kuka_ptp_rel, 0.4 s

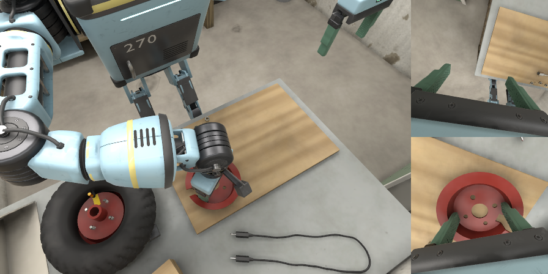R joints 115 19 -102 91 91 -78 41, 504 -49 30, 0 2 -100, 52 -86 -2, 83. L joints 140 68 -92 113 107 -105 48, 420 349 245, 0 0 -100, 0 -100 0, 110. Torso joints 421. Base. Camera 675 -144 620, -44 21 -87, 48 87 -3

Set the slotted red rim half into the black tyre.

R: GRIP(110.0)
